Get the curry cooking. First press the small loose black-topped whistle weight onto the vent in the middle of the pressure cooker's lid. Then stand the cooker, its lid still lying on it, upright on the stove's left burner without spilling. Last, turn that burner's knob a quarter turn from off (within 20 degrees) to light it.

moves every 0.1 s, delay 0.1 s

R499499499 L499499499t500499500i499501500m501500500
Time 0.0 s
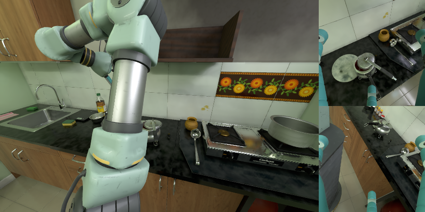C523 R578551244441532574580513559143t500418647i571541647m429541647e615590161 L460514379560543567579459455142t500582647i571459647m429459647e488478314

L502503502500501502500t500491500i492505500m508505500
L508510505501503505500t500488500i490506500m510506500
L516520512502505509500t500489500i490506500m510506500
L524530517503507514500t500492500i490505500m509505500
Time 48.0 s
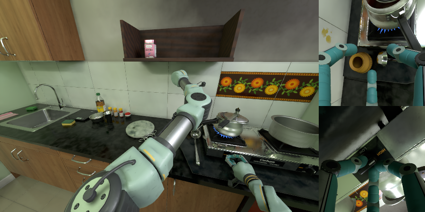C523 R605631363510525596468409527007t500483645i506509642m497506639e589603237 L566566419566573517525499403056t500536647i531482647m469482647e533538340

hold
hold
R503497495t500521488i481485483m517488486
R501496495t500508496i493494495m506495496
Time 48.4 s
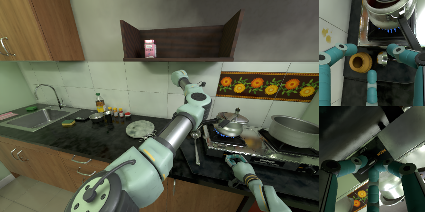C523 R605631363510525596466410527007t500483645i506509642m497506639e590603237 L566566419566573517525499403056t500536647i531482647m469482647e533538340

Rt500499500i501500500m499500500
R501497495t500498500i502501500m498501500
R500497495t500497500i502501500m497502501
R498497495t500497500i502501500m497503501 L499498497
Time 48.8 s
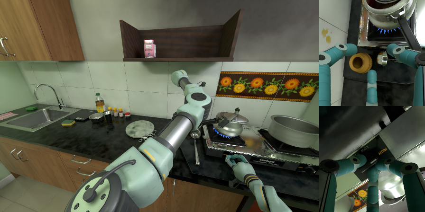C523 R605631362511525596466410528011t500480646i508510643m495506639e589604236 L566566419566574517525499403056t500536647i531482647m469482647e533538340

R495498491t500488500i514505502m485508504
R494498486t500486500i516505503m482508505
R494499482t500491501i515504503m483507505
R495498480t500498500m489504503
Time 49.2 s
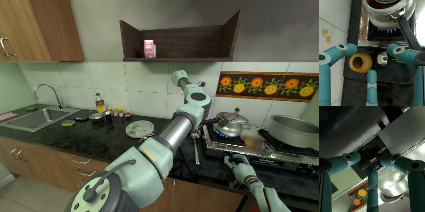C523 R604631360511526596465410528038t500468646i521514645m481513644e590605234 L566566420566573517525499403056t500536647i531482647m469482647e533538340

R495497481501500502500t500501500i505501501
R495496482501500504500t500501500m497501501
R495493482502501509500 L499498497
R494490481502502513500
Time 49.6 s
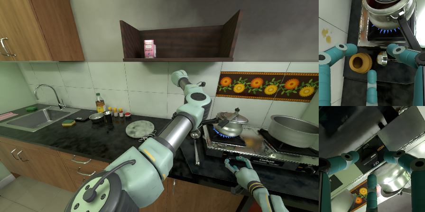C523 R602630354510525596468409527047t500468646i527516646m473515646e592609227 L566566420566573517525499403056t500536647i531482647m469482647e532538341

R494488478503502517500
R493486476504502519500m499500500
R493487476504502520500
R493487477504502519500
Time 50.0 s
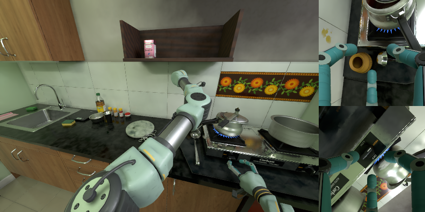C523 R600627347508524597487404525048t500468646i527516646m473516646e594613220 L566566420566573517525499403056t500536647i531482647m469482647e532538341

R494489481503502516500
R496491486502502511500
R497494492501501506500
hold
